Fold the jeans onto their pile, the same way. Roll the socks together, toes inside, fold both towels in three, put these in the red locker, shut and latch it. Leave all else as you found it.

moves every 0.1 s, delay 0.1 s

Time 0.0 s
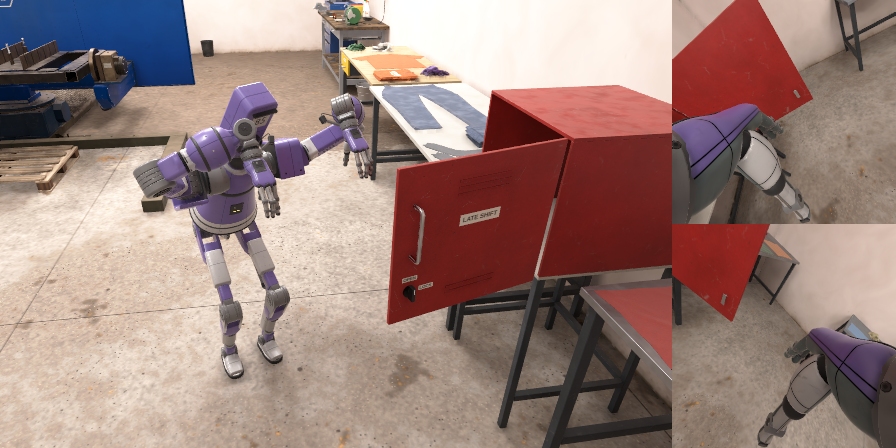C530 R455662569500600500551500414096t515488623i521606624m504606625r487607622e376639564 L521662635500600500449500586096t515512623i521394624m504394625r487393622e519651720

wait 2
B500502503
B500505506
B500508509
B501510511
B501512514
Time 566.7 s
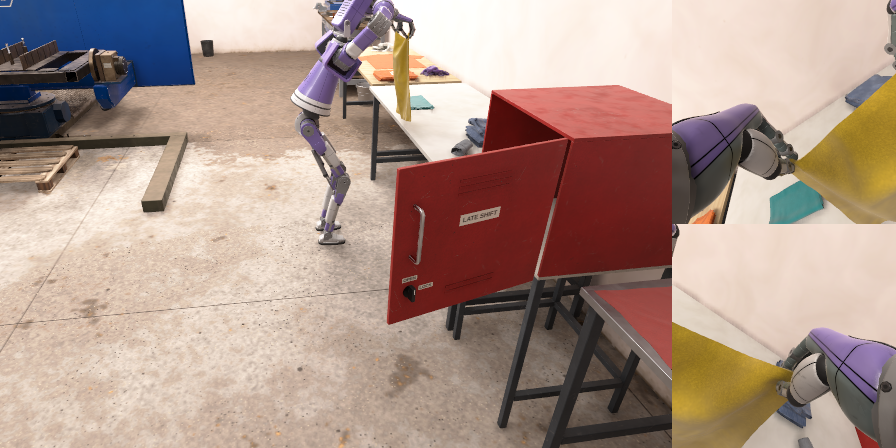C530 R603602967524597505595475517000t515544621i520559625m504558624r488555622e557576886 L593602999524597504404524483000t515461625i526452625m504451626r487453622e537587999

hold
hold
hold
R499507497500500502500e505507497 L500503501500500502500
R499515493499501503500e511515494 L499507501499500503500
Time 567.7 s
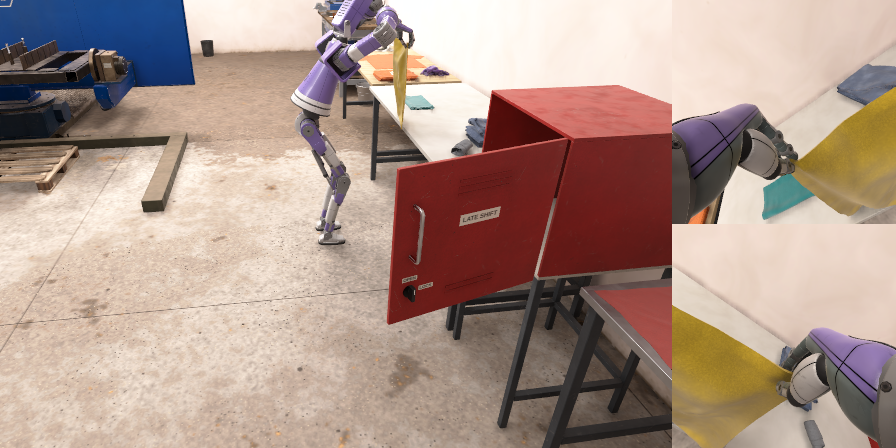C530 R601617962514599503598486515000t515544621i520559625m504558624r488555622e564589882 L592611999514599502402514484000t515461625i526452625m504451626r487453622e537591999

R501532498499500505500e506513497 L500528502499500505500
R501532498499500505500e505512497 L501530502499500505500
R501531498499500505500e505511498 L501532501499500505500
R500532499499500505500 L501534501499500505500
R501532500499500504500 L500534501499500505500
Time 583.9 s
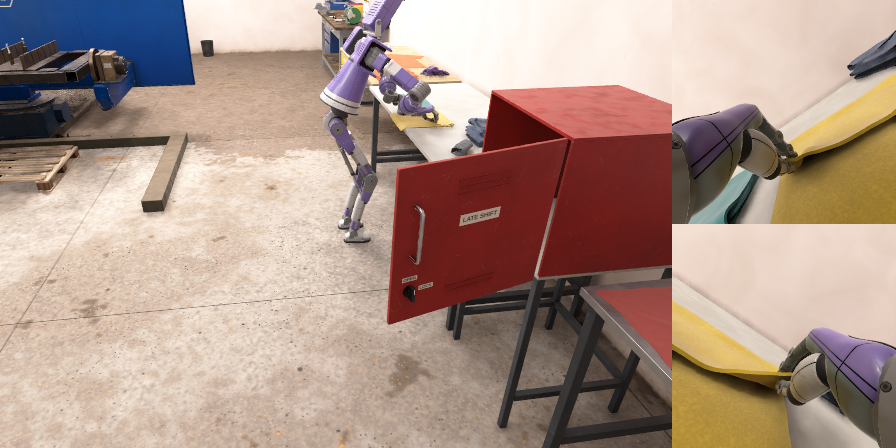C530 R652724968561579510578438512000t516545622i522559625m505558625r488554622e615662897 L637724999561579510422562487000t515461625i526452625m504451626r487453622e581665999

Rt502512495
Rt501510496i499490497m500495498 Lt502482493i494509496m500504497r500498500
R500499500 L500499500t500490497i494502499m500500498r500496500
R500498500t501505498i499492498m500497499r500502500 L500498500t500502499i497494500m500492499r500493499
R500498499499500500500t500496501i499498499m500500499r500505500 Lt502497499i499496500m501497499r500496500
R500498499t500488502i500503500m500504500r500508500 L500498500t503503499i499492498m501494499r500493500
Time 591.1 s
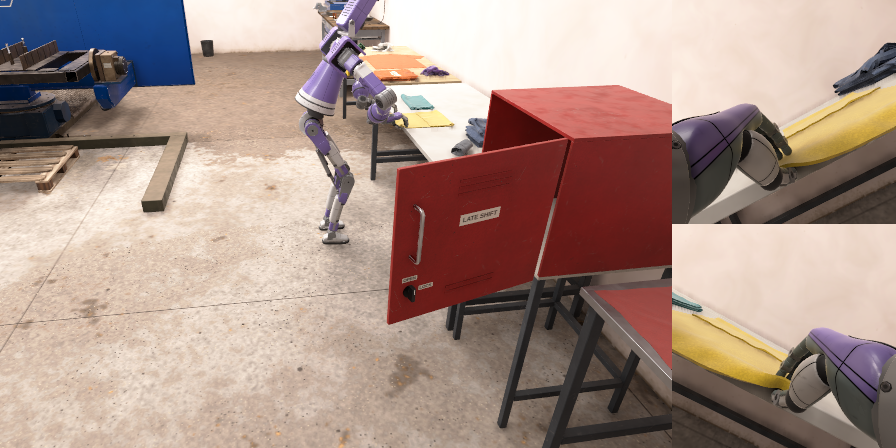C530 R605730963560576524576436512013t516532624i521559625m504560625r487560622e569668887 L596730999565576496424564488016t515470624i521440625m504439625r488440622e537667999

R501497500499500506500t499504500 L501497500499500507500t500497500m500504500
R501497500499500506500t500505499i500496499m500498499r500494500 L501497500499500506500t500496500
R501498500t501514496i499492497m500496498r500494500 L500498500
Rt502520492i499488495m500494497r500495500
Rt502517493i499490496 Lt500495499i500504499m500502500r500506500
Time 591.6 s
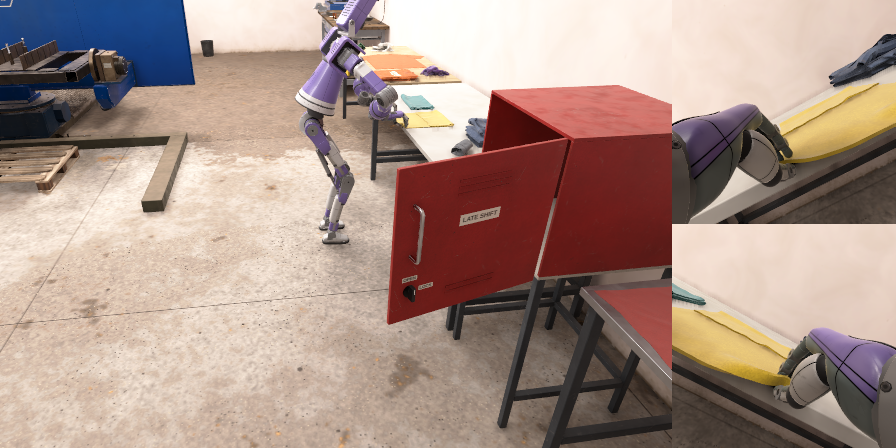C530 R605729963554581523581442513002t515539623i521555624m504556624r487553622e570665885 L596729999559581495419558487008t516466624i521442625m504442625r488442622e538665999

Lt501488496i500508497m500504498
Rt502516494 Lt502481493i499512496m500506498
Ri500489497m500496499r500499500 Lr500502500
Ri500489496 Lm500505498
Rt502517494i500488496m500495499r500498499 Lt502483493i500511496r500502500
Rt502518493 Lm500505498
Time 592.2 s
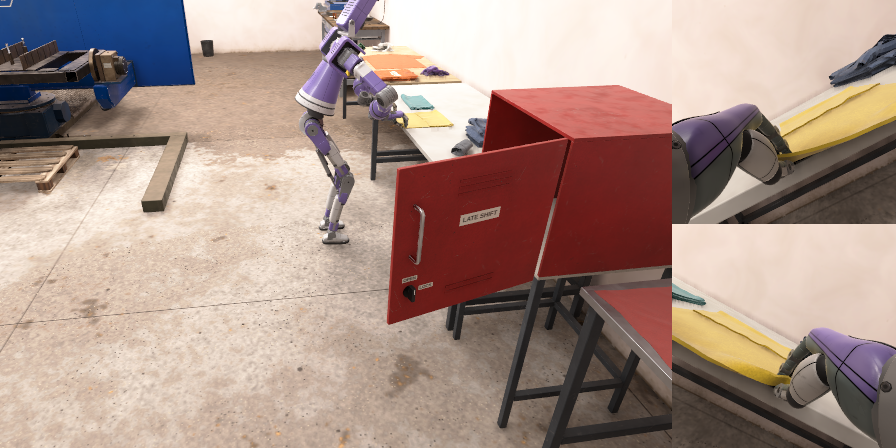C530 R605729963555581523580442513001t515539623i522555625m504555625r487552622e570665885 L596729999559581495420558487000t516461623i521446625m504446624r488449622e538665999

Rm501494498
Ri498488495r500498500 Lt501482493
Lr500501500
Li498512495
Ri500487495 Lm501505498
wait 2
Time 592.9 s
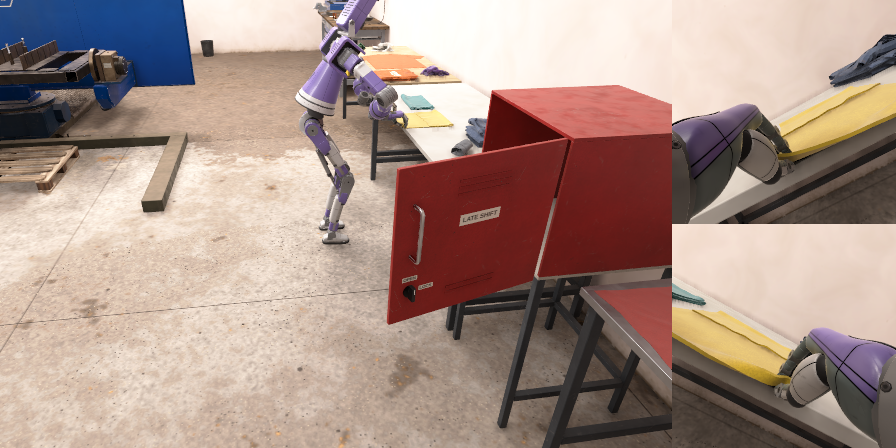C530 R605729963555581522580442513001t515539623i521555625m505555625r487551622e570665885 L596729999559581495420558487000t516461623i520445625m504447624r488451622e538665999

hold
R501494500500500503500 L502493500500500503500
R503486501500500505500 L504486501499500505500
R506479501499500507500t502518493e506482493 L506479501499501507500
R508475501499500508500e508478492 L507476501499501508500
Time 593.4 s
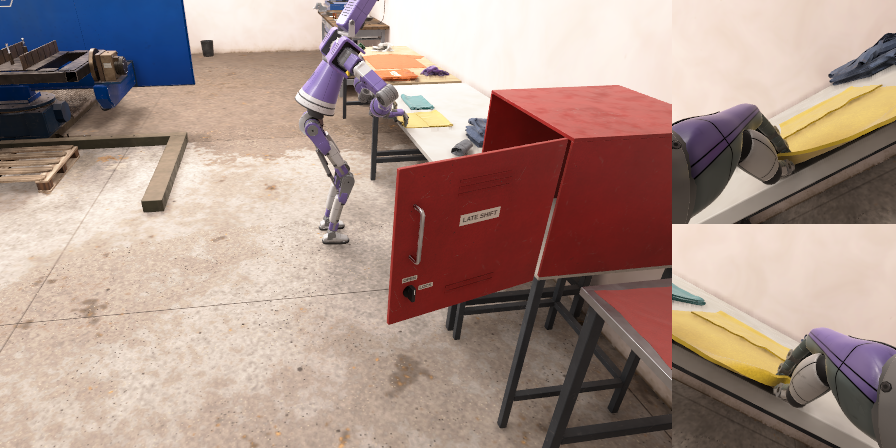C530 R606724963549584522584447513000t516539623i522555625m505554624r487550622e571661883 L597724999554584494416553487000t515461623i520445625m504448624r488451622e538660999

R509475501499500509500e507477493 L508476501499500509500e505477508
R509478501499500509500t502519492m500495498r500499500 L509478502499500509500e505478507
R511479501498500509500 L511479501499500509500e505479506
R511482501498500509500 L511482502499500509500e505481505
R513482502499500509500 L513482501498500509500e507480503
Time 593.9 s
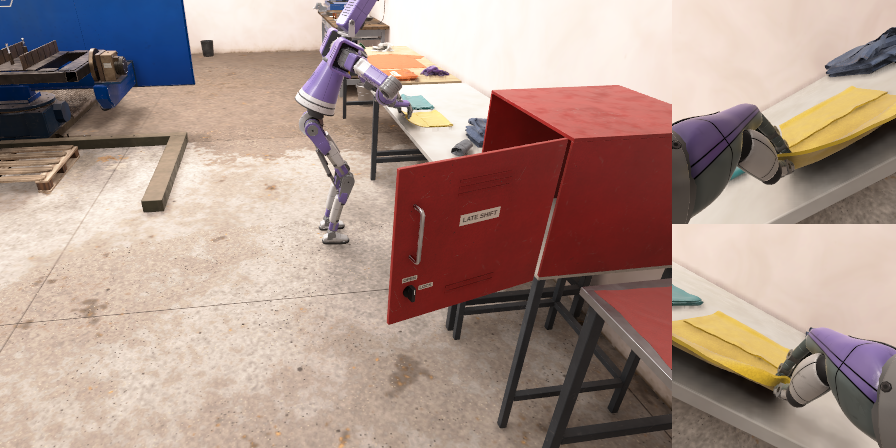C530 R611713963535592520592462514000t516539623i522554625m505553624r487549622e575650880 L602712999539592493409538486000t515461623i520446625m504448624r488451622e540649999

R514484502499500509500 L513484501498500509500
R515484502498500509500 L515485502499500509500
R515486501498500509500 L515487502499500509500
R513490501499500507500 L513490501499500507500
R510493501499500505500 L510493501499500505500
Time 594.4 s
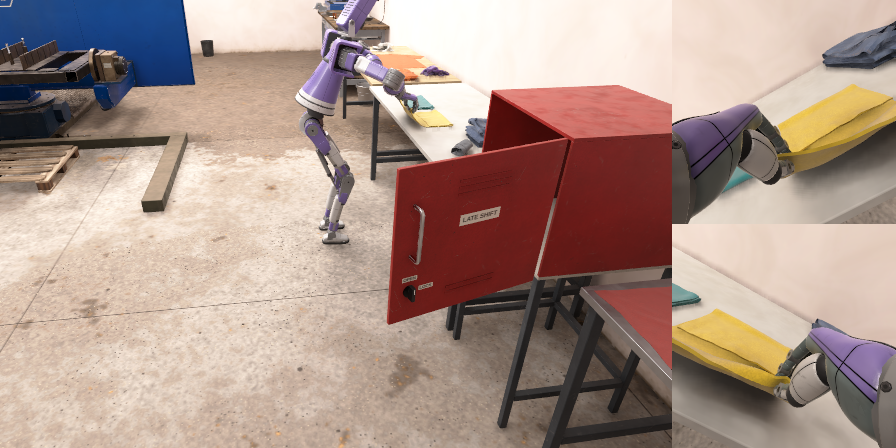C530 R618705964520596517596478515000t515539624i522554625m505553624r487549622e578640880 L608705999524596490404523485000t515462623i520446625m504448624r488451622e544641999

R505496501 L505496500i500512496
R502498500500500501500 L502498500500500501500
hold
Lt502481492i499512495r500501500
hold
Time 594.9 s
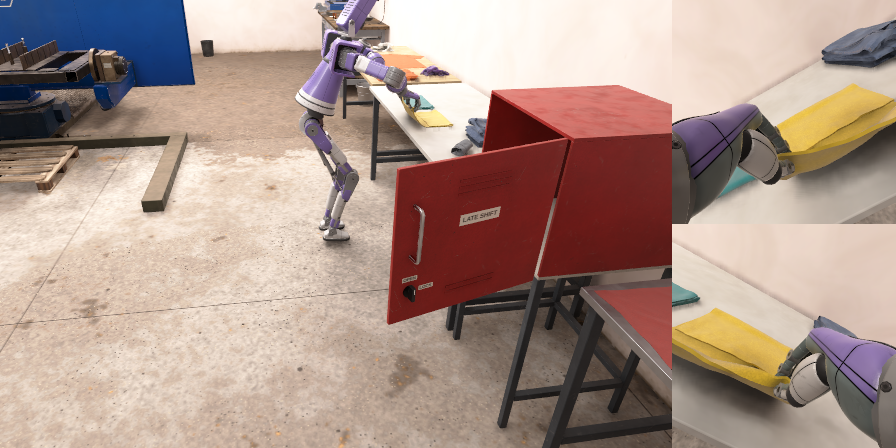C530 R619704964517597517597480515000t515539624i522554625m505553624r487549622e578639880 L610704999522597490403520485000t516462624i520446625m504448624r488451622e545639999

hold
hold
B502500500
B512500500
B527499500
L503502501 B542499501
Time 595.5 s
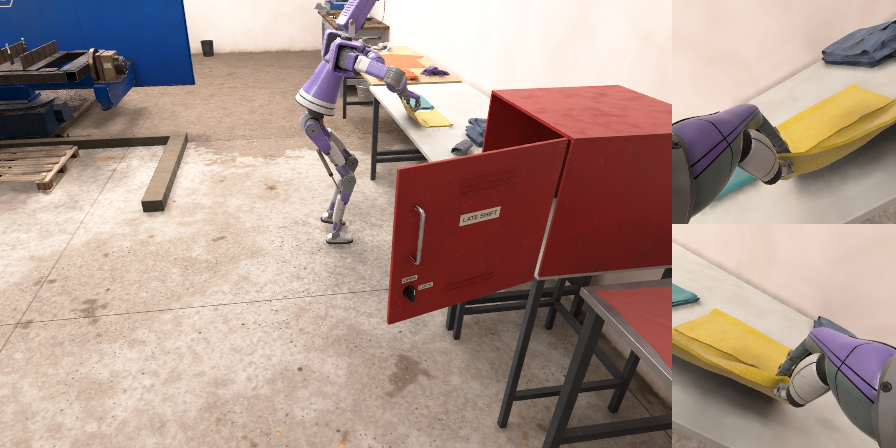C530 R621704964518597517597480515000t515539624i522554625m505553624r487549622e583639881 L612704999523597490403521485000t515462623i520446625m504448624r488452622e550639999

B552499501
B555499501
B552499501
B544499501
B530500500
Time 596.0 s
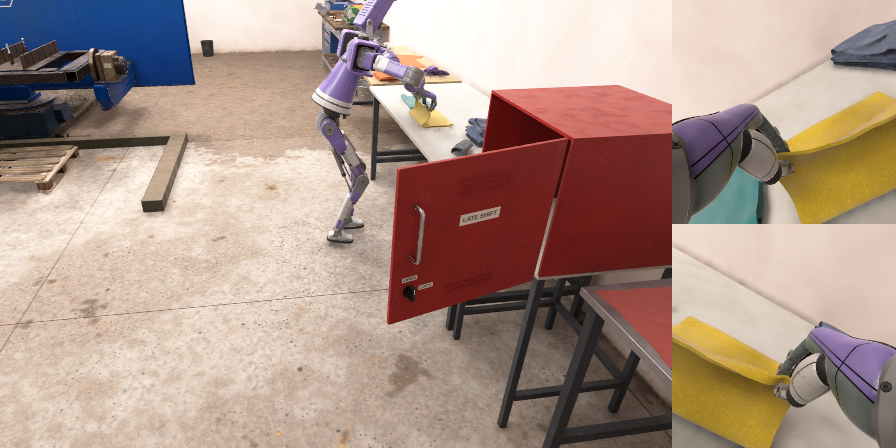C530 R649705969517597517597480515000t515539624i522554625m505553624r487549622e610639885 L639704999522597490403520485000t515462623i520446625m504448624r488452622e576639999

B513500500
R496498500
hold
hold
hold
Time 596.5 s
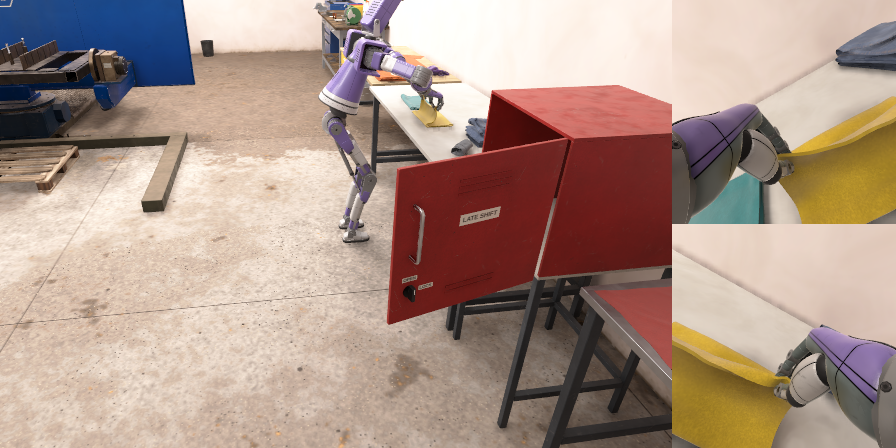C530 R653704969517597517597480516000t515539624i522554625m505553624r487549622e613639885 L644704999522597490403521485000t515462623i520446625m504448624r488452622e579639999

hold
hold
hold
hold
hold
